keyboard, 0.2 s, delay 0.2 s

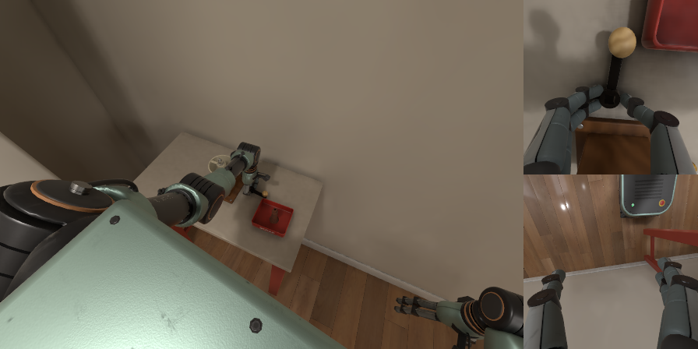R 429 679 30, 0 100 0, -85 0 52, 126, tips 0 -75 146, 12 74 147, -12 74 147. L -48 831 528, 0 100 0, -37 0 -93, 23, tips 0 21 146, 12 -19 147, -12 -20 147. Base. Head 32 54. Camera 848, 0 81 59, 100 0 0

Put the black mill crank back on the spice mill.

L> r3 x19 thumb 0 1 0 index 0 1 -1 middle 0 2 -1
